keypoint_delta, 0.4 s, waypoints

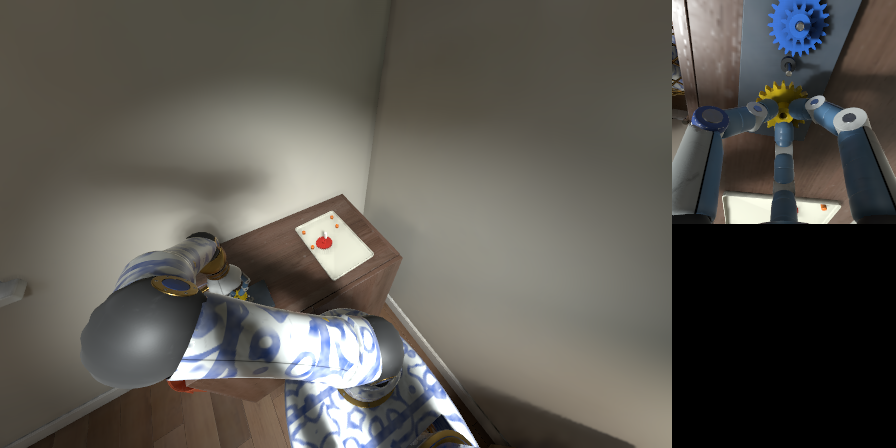R -309 672 296, 0 100 -1, -24 1 97, 11, tips 0 -15 145, 12 7 145, -11 6 144. Base. Camera 754, 0 75 66, 100 0 0

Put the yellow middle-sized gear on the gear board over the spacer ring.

R486501489495500496495500505t500520487i473483479m525486481
